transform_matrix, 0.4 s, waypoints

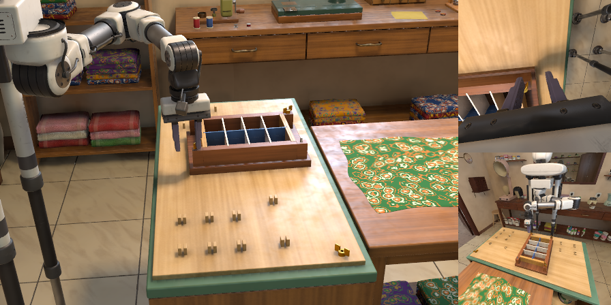R 556 -7 103, 0 0 -100, -99 -14 0, 40. Base. Camera 572 -1279 743, 6 88 -46, 100 -8 -2
matrix: 0.144 -0.990 0.000 0.556 -0.990 -0.144 0.002 -0.007 -0.002 -0.001 -1.000 0.103; gripper: 0.040
base: 0.000 0.000 0.000

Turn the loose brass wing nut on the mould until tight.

matrix: 0.386 -0.922 0.002 0.538 -0.922 -0.386 0.002 0.012 -0.001 -0.002 -1.000 0.102; gripper: 0.039
